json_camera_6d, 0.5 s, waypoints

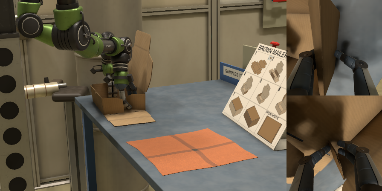R -51 32 1936, 28 83 48, 33 -55 76, 17, tips 0 -18 145, 12 16 146, -12 16 147. L -140 -2 2122, 12 99 -5, -23 8 97, 6, tips 0 8 141, 12 -15 146, -12 -15 145. Base. Camera 536, -4 -97 -25
{"right": {"position": [-0.051, 0.032, 1.936], "rotation": [-0.901, 0.054, 0.430, 0.332, -0.552, 0.765], "gripper": 0.017, "thumb": [0.000, -0.018, 0.145], "index": [0.012, 0.016, 0.146], "middle": [-0.012, 0.016, 0.147]}, "left": {"position": [-0.140, -0.002, 2.122], "rotation": [-0.965, 0.102, -0.241, -0.233, 0.080, 0.969], "gripper": 0.006, "thumb": [0.000, 0.008, 0.141], "index": [0.012, -0.015, 0.146], "middle": [-0.012, -0.015, 0.145]}, "base": [0.000, 0.000, 0.000]}

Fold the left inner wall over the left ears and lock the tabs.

{"right": {"position": [-0.056, -0.018, 1.925], "rotation": [-0.927, 0.053, 0.371, 0.257, -0.632, 0.731], "gripper": 0.026, "thumb": [0.000, -0.023, 0.145], "index": [0.012, 0.020, 0.147], "middle": [-0.012, 0.021, 0.147]}, "left": {"position": [-0.140, -0.002, 2.122], "rotation": [-0.965, 0.102, -0.240, -0.233, 0.082, 0.969], "gripper": 0.000, "thumb": [0.000, -0.005, 0.134], "index": [0.012, 0.001, 0.138], "middle": [-0.012, 0.002, 0.138]}, "base": [0.000, 0.000, 0.000]}
